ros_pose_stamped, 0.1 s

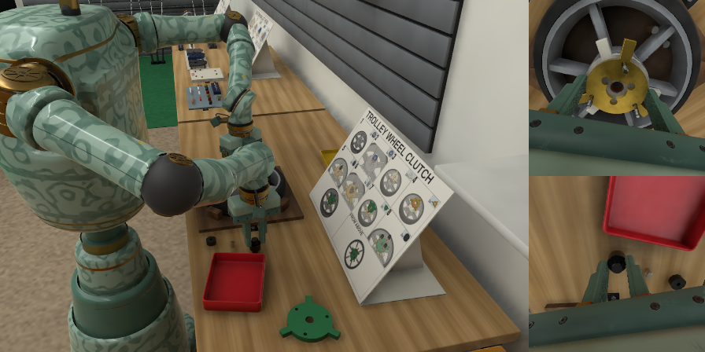R 426 -114 30, 0 0 -100, -91 -42 0, 25. L 374 123 75, 0 0 -100, 71 71 0, 81. Base. Camera 500 -909 679, -5 86 -51, 100 6 -1
right_pose: {position: {x: 0.4261, y: -0.1143, z: 0.0295}, orientation: {x: -0.842, y: 0.539, z: 0.001, w: 0.000}}
right_gripper: {position: 0.0246}
left_pose: {position: {x: 0.3739, y: 0.1225, z: 0.0747}, orientation: {x: 0.383, y: 0.924, z: 0.000, w: 0.000}}
left_gripper: {position: 0.0812}
base: {forward: 0.0000, left: 0.0000, turn_left: 0.000}

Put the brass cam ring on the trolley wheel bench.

right_pose: {position: {x: 0.4261, y: -0.1144, z: 0.0296}, orientation: {x: -0.842, y: 0.539, z: 0.002, w: 0.000}}
left_pose: {position: {x: 0.3741, y: 0.1224, z: 0.0783}, orientation: {x: 0.383, y: 0.924, z: -0.001, w: 0.000}}
left_gripper: {position: 0.0712}
base: {forward: 0.0000, left: 0.0001, turn_left: 0.000}
